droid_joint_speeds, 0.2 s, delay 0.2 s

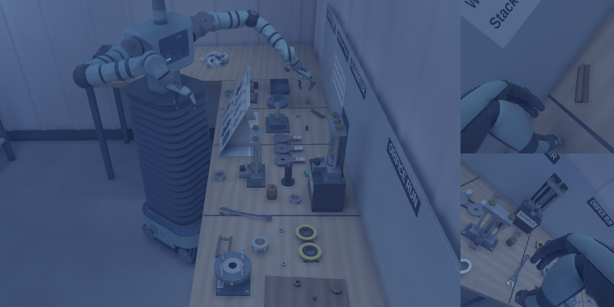R joints 49 89 -31 108 112 -78 36, 470 -348 382, 0 0 -100, 94 35 0, 40, tips 12 13 104, 20 65 105, 5 66 105. L joints 39 83 -67 83 63 -38 72, 474 546 110, 0 -1 -100, -90 -44 0, 36, tips 13 -15 104, 20 -63 105, 5 -63 105. Torso joints 360. Base. Camera 1524 -1340 1148, -54 63 -56, 78 63 -4

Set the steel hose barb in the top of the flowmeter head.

[0.00, 0.00, 0.00, 0.00, 0.00, 0.00, 0.00, 0.50, 0.000, 0.000, 0.000, 0.000, 0.000, 0.000, 0.000, 0.000, 0.000, -0.02, -0.22, 0.04, -0.34, -0.03, -0.28, 0.49, 0.55, 0.000, 0.000, 0.000, 0.000, 0.000, 0.000, 0.000, 0.000, 0.000, 0.000, 0.000, 0.000, 0.00]
